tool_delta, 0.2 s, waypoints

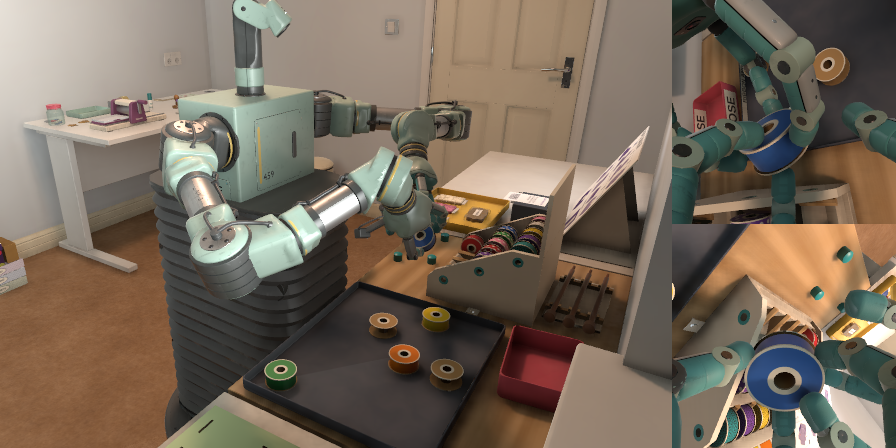R 169 427 956, 37 71 60, 14 -68 72, 48, tips 0 -32 146, 28 16 146, -28 16 146. L 164 417 986, -3 66 -75, -93 26 26, 52, tips 0 53 147, 21 -12 147, -21 -12 147. Base. Camera 594, 0 39 92, 100 -1 0

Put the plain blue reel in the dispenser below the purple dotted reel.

R500500500500500500485t500511496i486492495m514492495 L500500501500500500499t500500500i499501500m501501500 B500500500
